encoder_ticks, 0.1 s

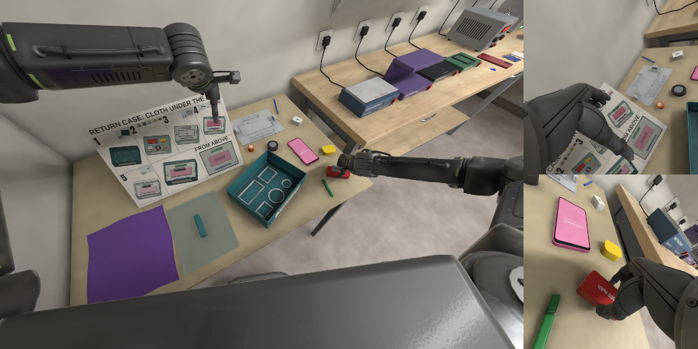R joints 70 66 -111 99 24 -42 90, 499 -368 842, 0 0 -100, 96 -27 0, 23, tips 13 14 104, 13 63 105, 5 37 60, -8 34 53, -18 33 48. L joints 111 28 -109 101 70 -68 79, 572 63 1128, 0 0 -100, -100 0 0, 81, tips 13 10 103, 18 -89 104, 3 -90 105, -11 -90 102, -24 -88 86. Torso joints 801. Base. Camera 124 -10 1458, 54 -7 -84, -12 -99 0
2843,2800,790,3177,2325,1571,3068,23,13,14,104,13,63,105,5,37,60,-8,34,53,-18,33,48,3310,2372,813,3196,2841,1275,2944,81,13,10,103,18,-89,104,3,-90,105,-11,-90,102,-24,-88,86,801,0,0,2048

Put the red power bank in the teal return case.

2884,2838,799,3235,2364,1540,3022,8,15,37,98,15,40,98,5,37,57,-8,34,51,-17,33,46,3310,2373,813,3198,2840,1275,2945,81,13,10,103,18,-89,104,3,-90,105,-11,-90,102,-24,-88,86,801,0,0,2048
